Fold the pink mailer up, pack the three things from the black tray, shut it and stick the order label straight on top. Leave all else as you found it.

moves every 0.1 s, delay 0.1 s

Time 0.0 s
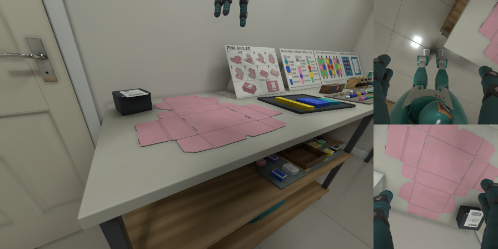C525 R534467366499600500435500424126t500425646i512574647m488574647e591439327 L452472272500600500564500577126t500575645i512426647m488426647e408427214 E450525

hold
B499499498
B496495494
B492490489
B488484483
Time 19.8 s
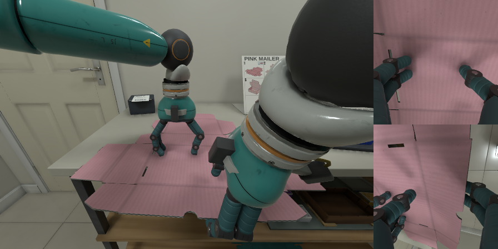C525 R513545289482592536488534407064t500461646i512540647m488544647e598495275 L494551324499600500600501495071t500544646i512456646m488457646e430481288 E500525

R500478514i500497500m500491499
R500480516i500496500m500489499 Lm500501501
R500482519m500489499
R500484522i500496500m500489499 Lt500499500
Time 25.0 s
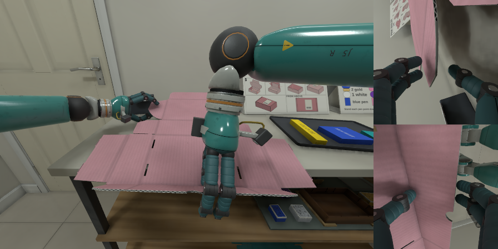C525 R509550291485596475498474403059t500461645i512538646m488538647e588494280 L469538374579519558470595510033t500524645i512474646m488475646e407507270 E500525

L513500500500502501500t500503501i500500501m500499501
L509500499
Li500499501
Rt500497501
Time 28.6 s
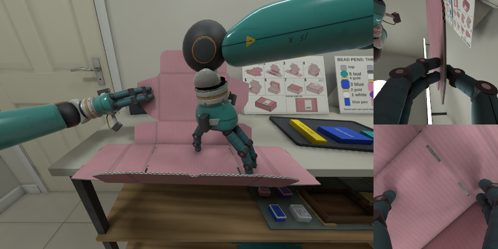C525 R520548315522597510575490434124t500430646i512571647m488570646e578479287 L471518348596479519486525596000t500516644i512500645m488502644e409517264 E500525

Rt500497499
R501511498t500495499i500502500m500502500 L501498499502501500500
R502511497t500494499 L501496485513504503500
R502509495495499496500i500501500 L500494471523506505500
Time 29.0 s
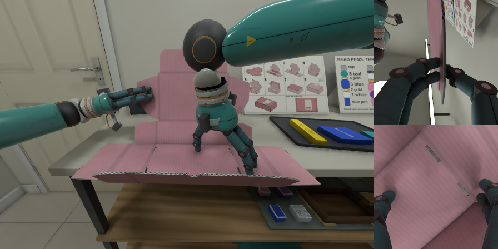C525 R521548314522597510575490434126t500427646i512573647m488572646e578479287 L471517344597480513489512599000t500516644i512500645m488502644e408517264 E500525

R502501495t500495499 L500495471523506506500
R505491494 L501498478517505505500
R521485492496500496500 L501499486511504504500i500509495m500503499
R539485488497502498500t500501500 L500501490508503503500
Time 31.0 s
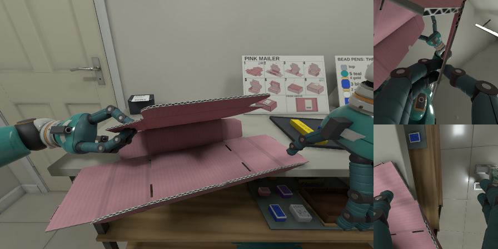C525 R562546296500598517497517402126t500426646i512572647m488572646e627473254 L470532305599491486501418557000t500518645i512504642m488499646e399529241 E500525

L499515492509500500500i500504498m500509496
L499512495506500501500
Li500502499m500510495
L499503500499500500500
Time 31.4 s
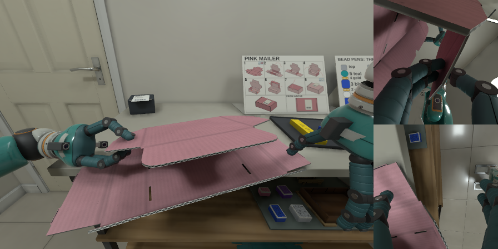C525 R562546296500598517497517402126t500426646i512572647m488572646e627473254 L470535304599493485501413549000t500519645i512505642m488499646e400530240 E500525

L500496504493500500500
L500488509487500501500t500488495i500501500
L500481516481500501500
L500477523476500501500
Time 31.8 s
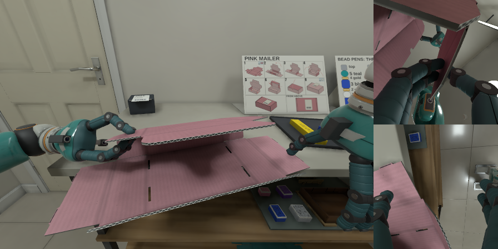C525 R562546296501599517497517402126t500426646i512572647m488572646e628473254 L470529309599491487502425567000t500518645i512503643m488500646e399528243 E500525

R496501500 L501477528473500501500
R488501501 L501479530472500501500
R474500501e484508521 L502483531471500501500t500488496i500507497m500507497
R460500502e474512530 L501486532470499500500
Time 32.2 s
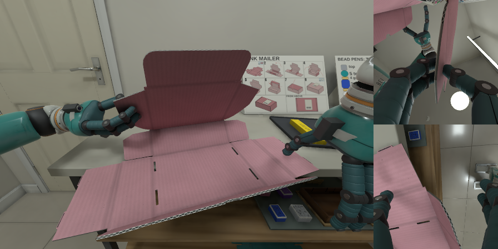C525 R554546296500599517497517402126t500426646i512572647m488572646e624475258 L471520322599487492503460592000t500517645i512501645m488502645e400522253 E500525

R450500502e464517536 L501491533470496498500i500509495m500505497
R445500502e458518536 L501493533471493496500
R443502502e452518535 L501499532471492495500
R444500503501500500500 L501500531473492494500
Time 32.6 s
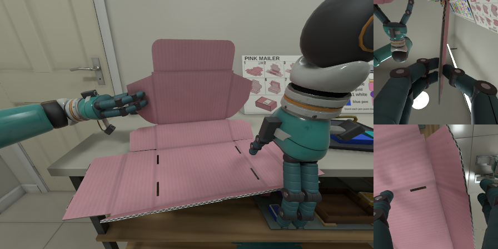C525 R533547297500599517497517401126t500426646i512572647m488572646e606482274 L471518335598481506494498600000t500517645i512501644m488501645e403519258 E500525

R447501502 L501504528475492494500
R453501501 L501505525477492495500
R460501501499500500500 L501505521479492496500
R467501501 L501505517482493497500
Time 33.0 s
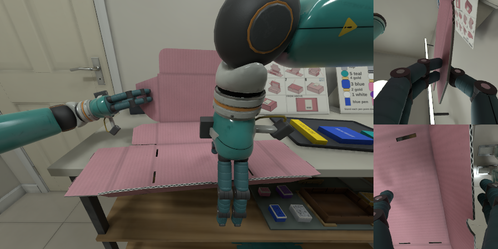C525 R511547298501599516497516401126t500426646i512572647m488572646e587487283 L472520347594479526483536592000t500517645i512503643m488501645e406519260 E500525

R476500501497500500500 L501506512486495498500
R484500500496500500500 L500504509490497498500t500488495i500506497m500507497
R492500500 L500502505494498499500
R498500500
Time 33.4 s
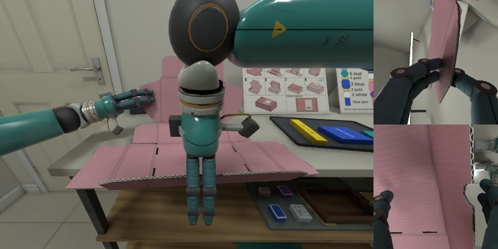C525 R505547298501599512497512401126t500426646i512572647m488572646e579488285 L472521351593481532480548585000t500517645i512503643m488500645e406519260 E500525

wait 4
R500501500
hold
R500501500
Li500505498m500507497
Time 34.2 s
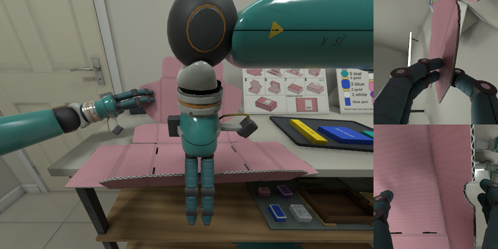C525 R505547298501599512497512401126t500426646i512572647m488572646e579488285 L472521351593481532480548585000t500517645i512503643m488500645e406519259 E500525

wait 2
R500490500t500502501i500498501m500498501 L501501502500501500500
R502477501497498500500t500507502i500495502m500494502 L501503503500502499500
R514462505486487498500t500502501i500498501m500498501 L501503506500503499500
R525455509475475496500t500506502i500495501m500495501 L501504507500504498500
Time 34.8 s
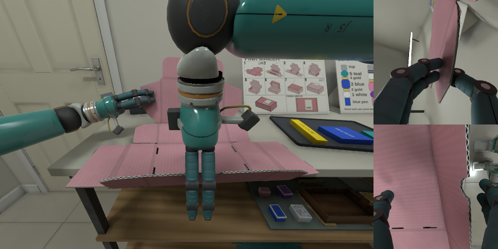C525 R506541298501600508501508400123t500429647i512570648m488570648e581483286 L472522352593480531482548586000t500517645i512503643m488500645e408518262 E500525

R528466516481466494500t500510503i500492502m500492502 L502504508500505498500
R526487522493461493500t500512503i500491502m500491502e500475504 L502506508500504499500
R523503527502460490500t500495497i500504498m500504498e496477504 L501505508500504499500
R519512529505463490500e493486503 L501504506500504499500
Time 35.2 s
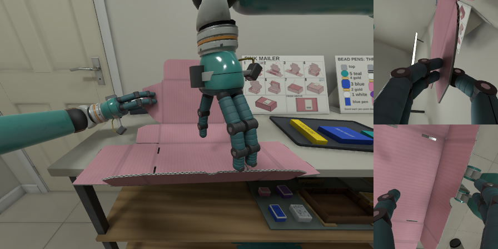C525 R519530307516599494556486418107t500438649i512563649m488563649e581471287 L472524355595478524489548587000t500517645i512503643m488500645e418513271 E500525

R512520522505473491500t500490496 L502502505500503499500
R506524513505484494500m500504499 L502502502500502500500e534474523
R502523506504493497500 L501500500500501500500e522482515
R501517502502498499500 Le507494505
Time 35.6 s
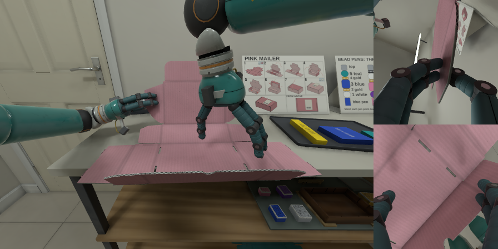C525 R522540314525597506575485435124t500429645i512570647m488571647e578473288 L473525357595477520493548588000t500517645i512503643m488500645e430503280 E500525

R500510500
hold
Lt500487494i500504498
hold
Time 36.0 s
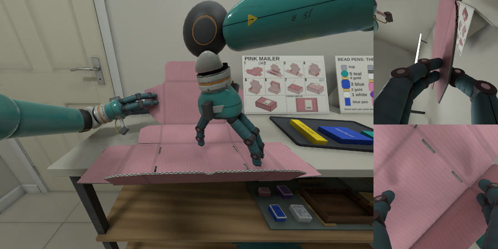C525 R522542314525597506575485436125t500428645i512570647m488571647e578474288 L473525357595477521493548587000t500517645i512503643m488500645e430504280 E500525

R501501500500499500500 Lt500485493i500506497m500508496
R507506500500496500500 L500500500t500480490i500511495m500513494e495504498
R512512500500493500500 Lt500479489i500511494m500513493e492507496
R509515499500495500500 Lt500479489i500512494m500514493
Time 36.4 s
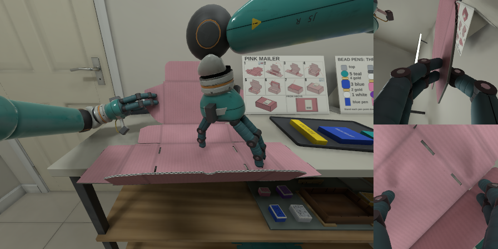C525 R526546314525597508579485441125t500428645i512570647m488571647e581475287 L473525357595477521493548587000t500516645i512503644m488501645e428505279 E500525

R503514498 L500500501499500500500e497503499
R500511499 L501502503497498500500
R500511498 L500503505495494501500
R500513498 L500503506494493502500
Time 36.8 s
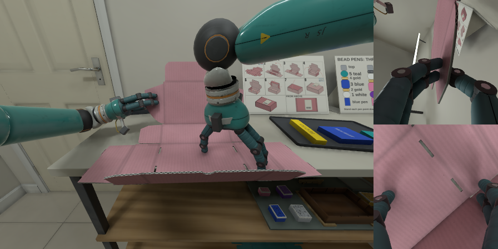C525 R526548315522597511579488440125t500429645i512570647m488571647e582477287 L473526358594479526488552585000t500516644i512503644m488501645e422511274 E500525

L501504509492490503500
R501512498 L502506512488485503500
Rt500499501 L501507513480485502500
L500507514470488499500
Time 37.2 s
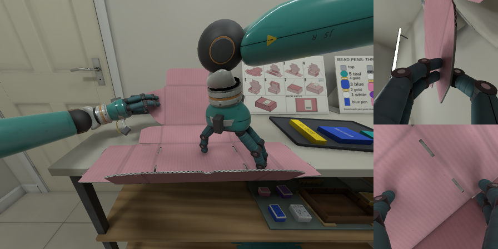C525 R526548315521597512579490440125t500429645i512570647m488571647e584477286 L473529362589489545473566570000t500516645i512503643m488501645e411518264 E500525

L500510516463489497500
R500511499495499495500 L500513517460490497500
L500514517460491497500t500477489i500508496
L501514515460491498500
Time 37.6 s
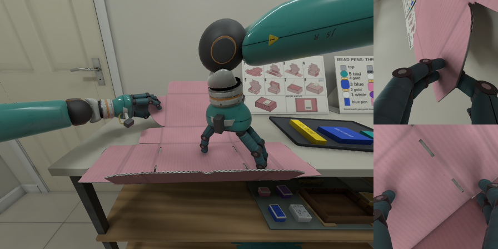C525 R526548315520597512580491440124t500429646i512570647m488571647e584477286 L473534369581515556469593520000t500517645i512505643m488499646e403508267 E500525

L501515513461492500500
L501516511461492501500i500506497m500517491
L500513508468494501500
Rt500498499 L500508504478497500500
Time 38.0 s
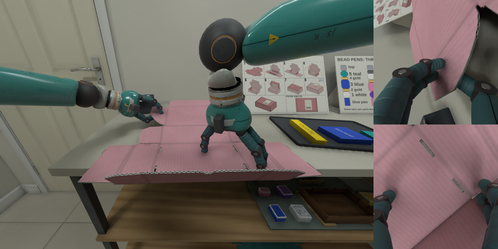C525 R526548315520597512580491440124t500429646i512570647m488571647e584477286 L473541373575544549470589467000t500517645i512505643m488498647e406491278 E500525

L500504502487499500500m500518490
L500502501493499500500
L500500499499499500500
L500498496505499501500
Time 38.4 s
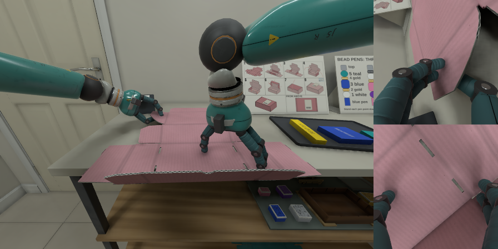C525 R526548315520597512580491440125t500429645i512570647m488571647e584477286 L473542373575548545470586459000t500517645i512505643m488498647e409489280 E500525

L500498494508500501500
L500498493508500500500
L501499494506500500500
hold
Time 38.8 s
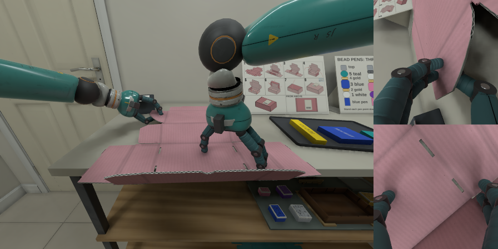C525 R526548315520597512580491440125t500429645i512570647m488571647e584477286 L473541371575543550470590468000t500516645i512503643m488499647e403491276 E500525

hold
L501495492509500501500
L501488485520500501500
L502482478528500501500
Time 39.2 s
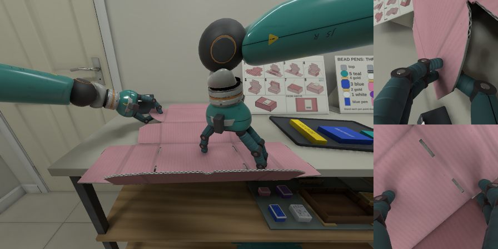C525 R526548314520597512580491441124t500429645i512570647m488571647e584477286 L473536367575533558469594486000t500516645i512502643m488499646e398494272 E500525

Rt500498500 L503478475533501502500
L502477472534504502500
L501480470532508502500
L501485468531509503500
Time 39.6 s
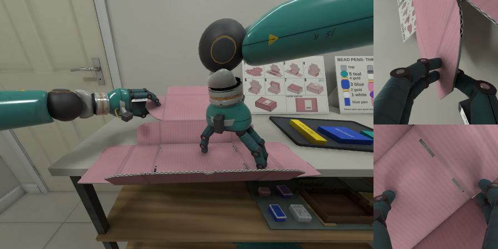C525 R526548314520597512580491441125t500429646i512570647m488571647e584477286 L473525356579505561468588534000t500516645i512502644m488500646e393512256 E500525

L501489468530509504500t500479489i500511495
L501494468527509504500
Rt500498499 L501498470524508504500
L501502471523509504500
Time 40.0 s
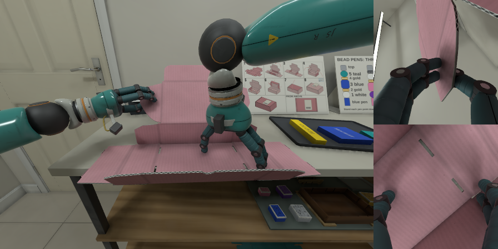C525 R526548315520597512580490441125t500428646i512570647m488571647e584477286 L474520344585489551470569565000t500516645i512501644m488501645e396525245 E500525

L501505472523510505500
Rt500498500 L501508473523510506500
L501509474523509506500i500513493m500514493
L501510478520508505500
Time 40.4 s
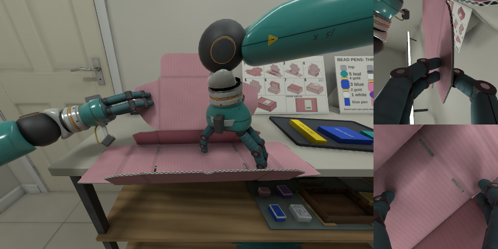C525 R526548315521597512580490440125t500428645i512570647m488571647e584477286 L474520330593480531477537590000t500516645i512501645m488501645e399530241 E500525

L501511483515506505500
L501509491508504503500
L501507499502501502500
L501502511493498500500
